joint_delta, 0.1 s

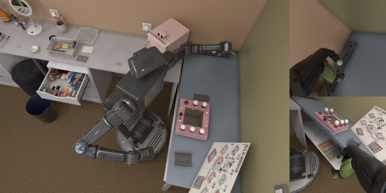R joints -40 57 21 135 86 -61 -25, 236 -243 66, -18 20 -96, 65 76 3, 26, tips 15 18 124, 15 75 126, 6 43 74, -10 40 66, -21 39 59. L joints 0 65 25 71 16 -95 53, 261 771 127, -27 3 -96, 4 -100 -4, 49, tips 16 -15 124, 23 -79 125, 6 -79 126, -10 -40 66, -21 -39 59. Torso joints 390. Base. Camera 437 -542 1441, -29 40 -87, 81 59 0

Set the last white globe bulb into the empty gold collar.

R500500500500500500501499t500500500i500500500m500500500r500500500l499500500 L526493497421437538549501t500500500i500499500m500500500l500500500 B500500500
